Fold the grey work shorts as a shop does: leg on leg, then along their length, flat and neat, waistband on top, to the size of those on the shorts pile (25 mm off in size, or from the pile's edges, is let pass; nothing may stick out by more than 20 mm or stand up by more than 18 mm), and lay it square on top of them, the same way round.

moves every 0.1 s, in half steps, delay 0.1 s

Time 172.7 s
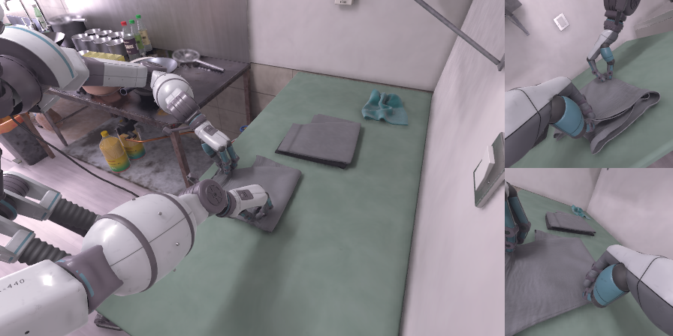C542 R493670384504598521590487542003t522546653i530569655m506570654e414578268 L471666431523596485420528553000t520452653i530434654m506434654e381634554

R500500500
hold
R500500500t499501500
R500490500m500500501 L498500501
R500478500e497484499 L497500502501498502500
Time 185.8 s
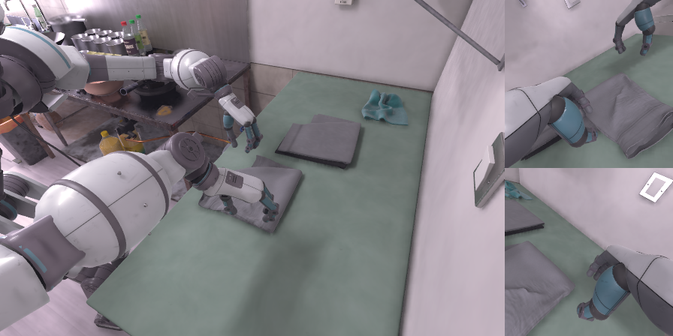C542 R493646366506599511599496485066t522515653i530600654m506602654e409568264 L487647440498599488413504549037t522471653i530413654m506413654e397622549

R531498471502508499500t500501500m500499500 L559496494t500501500i500498500m500498500
R528498474502506499500t500503500i500498500m500499500 L552498494498498501500t500504500i500495500m500496500
R525502476501506502500t500501500i500497500m500498500 L546502493498498501500t500502500i500499500m500499500
R523498480500506500500i500499500m500499500 L542498493t500505500i500496500m500496500
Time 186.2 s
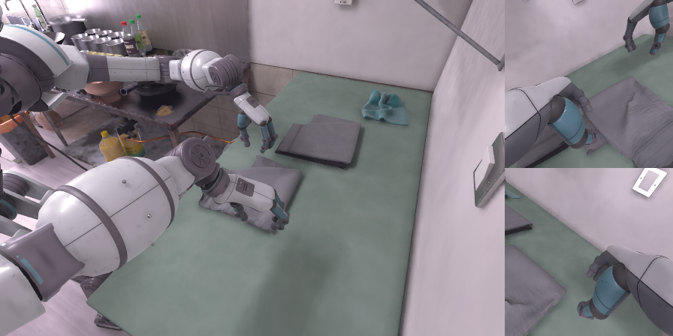C542 R499645360506599512598496479060t522518653i529598654m506600654e408568263 L498647438496599487412503548044t521474653i530409654m506410655e404623543

R519498485502504499500t500503500i500498500m500498500 L534498496500498500500
R512500492t500502500i500499500m500498500 L518500498500498500500m500497500
R505500497500502500500m500499500 L506500498
Rt500503500i500498500m500499500
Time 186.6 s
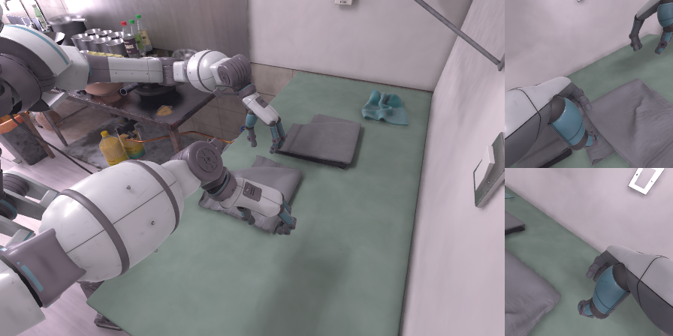C542 R503645358507599513597496477056t522520653i529596654m506597654e408569263 L504647438496599486412503547051t521478653i530406654m506406655e408623539

Rt499500500i501500500
Rm500499500
Rt500499500i500501500
R498498501
hold
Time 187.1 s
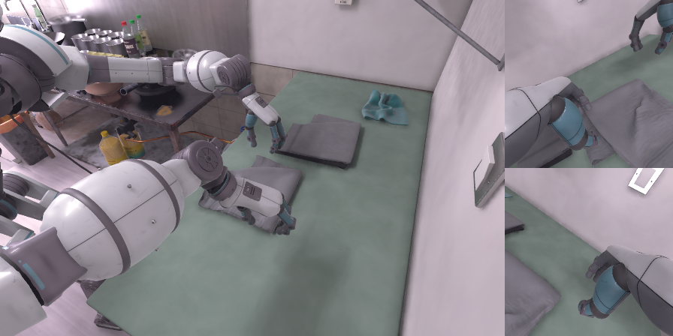C542 R503645358507599513597496476055t521521653i530595654m506596654e408569263 L504647437496599486412503547051t521478653i530406654m506406655e408623539

hold
hold
R506502515 L518502490t500501500i500499500m500499500
R510502532501504502500t500499500i500501500 L536502482501498502500
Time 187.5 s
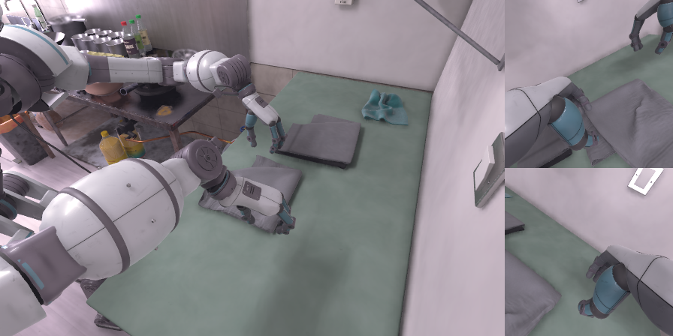C542 R502645358507599513597496476055t522520653i530595654m506596654e408568263 L504647437496599486412503547051t521478653i530406654m506406655e408623539

R514506549501506504500 L552504474502498503500t500501500
R518510555502508506500m500501500 L559508472503496505500t500502500i500498500m500499500
R520516561502508506500t500499500i500501500 L562514467503496505500m500499500
R518520562501508504500t500498500i500501500m500502500e552500559 L564516466504496502500m500499500e547496444
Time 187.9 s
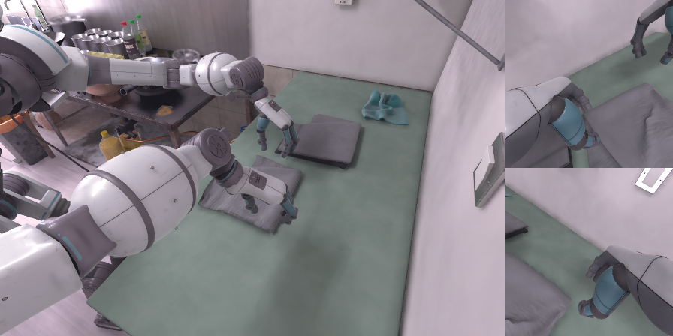C542 R505646368504599513596500472056t521520653i530596654m506596654e415569270 L514648432493599488411500545054t521479653i530405654m506405655e416624531

R516526559499508506500 L561520468504496502500t500502500i500499500m500498500e543494446
R516528552500510507500i500502500 L554524473505494504500i500499500
R513534540502510506500 L543530478505494504500i500498500m500498500
R509536528502510506500i500501500 L532534483504496502500
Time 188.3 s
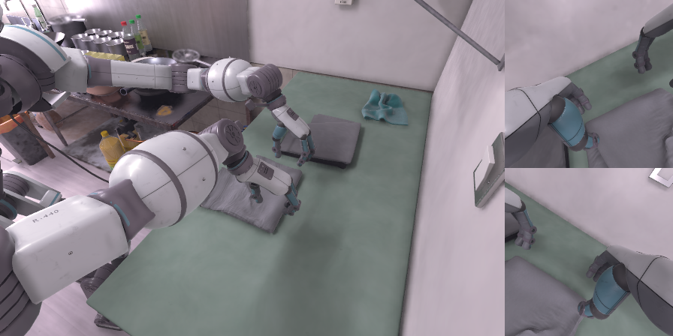C542 R509652380500599513594505465059t521518653i530598654m506598654e427571284 L527653426490599490409495542058t521481653i530403654m506403655e426623517

R505540514501508504500 L518538490504496502500t500501500m500499500
R502540506 L508538497
R500544500500502500500 L500542500
R498546501 L500546500
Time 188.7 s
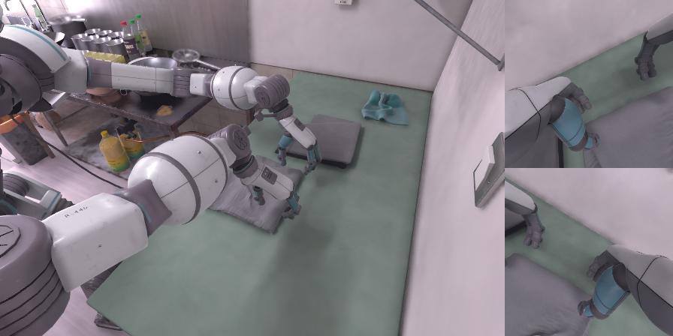C542 R509660382498599514592507462060t521518653i530598654m506598654e429574287 L530660425488599492409493540059t521482653i530402654m506402655e427625514

R500542500 L500546500500500500500
R500536500 L500540500
R500528500 L500530500
R500522500 L499524498
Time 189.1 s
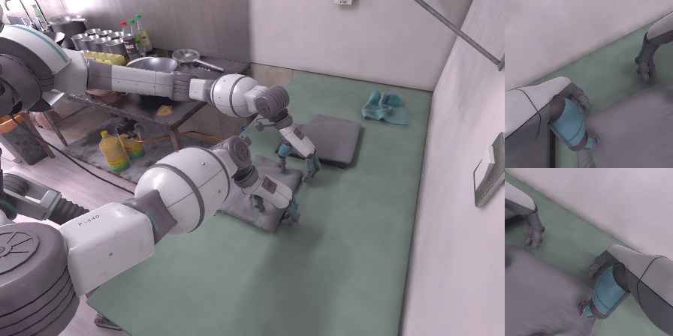C542 R509668382498599514592507462060t521518653i530598654m506598654e430579288 L530669425488599492409493540059t521482653i530402654m506402655e426629514

R499520498 L498518501
R499516498 L500514500e498500504
Re501498502 L500508500t501501500
hold
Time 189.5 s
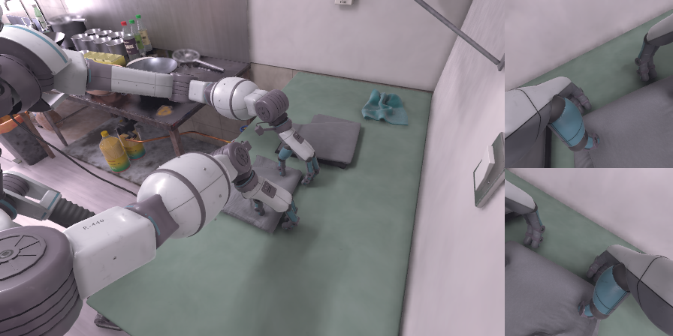C542 R509671382498599514592507462059t521518653i530598654m506598654e430581288 L530671425489599492409493540059t521482653i530402654m506402654e425630513

R503500501
Lm500499500
hold
Rt500499500
Rt500501500 L498506501t501499500
R497500502t500505500i500497500m500499500 L497506502t501495500i500503500m500501500
R495500503t500501500i500499500 L494506502t501491500i500505500m500502500
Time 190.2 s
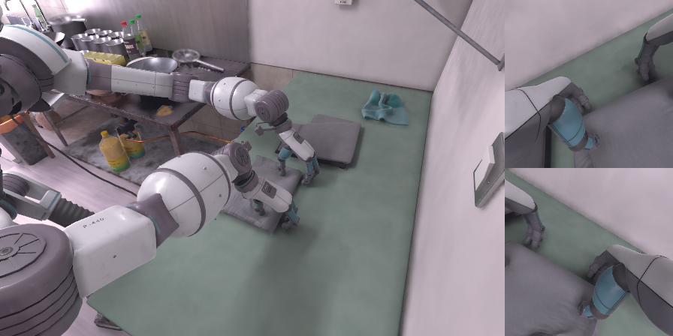C542 R509671382498599514592507462060t522518653i530598654m506598654e430580289 L530671425489599492409493540059t521482653i530402654m506402654e425630514

R495500503t500504500i500496500m500496500 L492506503t501487499i500508499m500505500
R497502502t500504500i500495500m500495500 L492506503t501489499
R497502502 Lt501488498i500507499m500506499
R497502502499500498500t500503500i500496500m500495500 L497504502499500498500t501489499i500507500m500505500
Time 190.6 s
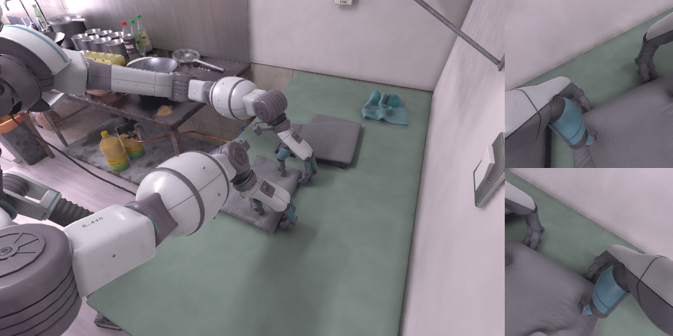C542 R508671383498599514592507462052t521522653i530594654m506595654e430580289 L528671425489599492409493540046t521474653i530409654m506406654e425630515

R497500502499500496500t500503500i500497500 L497502502498498497500t501490499m500505500
R494498502497500492500t500503500i500496500m500495500 L495502503495498493500t501491499i500505500m500505500
R492498503496502491500t500503500 L495502503496498491500t501490498i500505499m500505499
R494498502496502491500t500504500i500496500m500496500 L493502505495498489500t501491498i500505499m500505499
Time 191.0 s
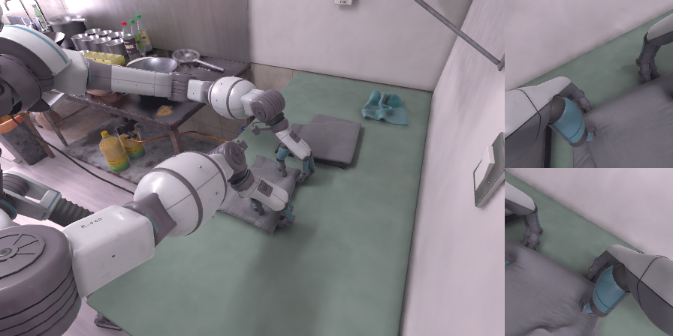C542 R507671383501599513592504462044t521525653i530590654m506590654e430580288 L527671425491599491408495540032t522466652i530416654m506411654e423631516

R495500503496502491500i500497500 L492500503495500489500i500505499m500504500
R494500502496502491500t500504500i500496500m500496500 L493500505496500491500t500495499m500504500
R494500502496502491500t500504500 L495500503496498491500t500495499i500504499
R495500503495500493500t500504500i500496500m500496500 L495502503495498493500i500504500m500503500
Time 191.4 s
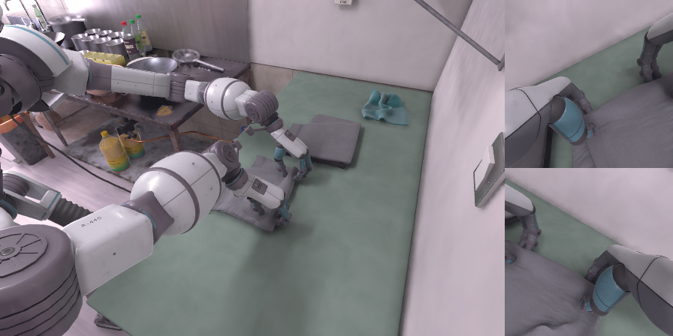C542 R506670383509599510592496460036t521529653i530585654m506585654e430581289 L526671426498599488408503539020t523459651i530420653m506417653e419633521

R495500503497500495500t500504500 L495502503497500495500t500495500
R497500502t500501500i501500500m499500500 L495502503498500497500i500504500m500503500
Rt500506499i500497499m500498499 Lt500494499i500505499m500504499
Rt501511498i500493499m500496499 Li500505499
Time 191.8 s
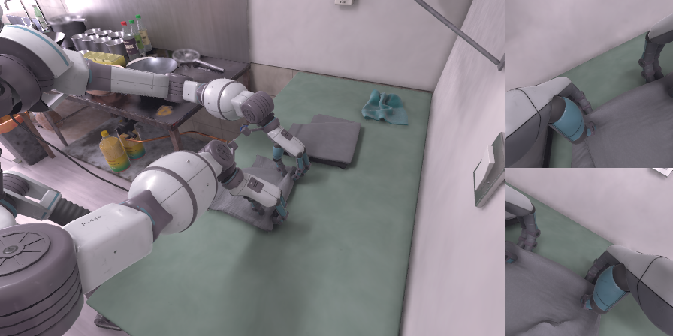C542 R505670384512599508591492460031t521532653i530583654m506583654e431581289 L525671426502599486408507539015t522456651i530422653m506419653e417634522

Rt501514497i499491498m500495499 Lt500499500i500503500m500503500
Ri500492498m500495499 L501504502t500502501i500501500m500501501
Rm500496499 Lt499504502i500499501
Rt500501500i500498500m500498500
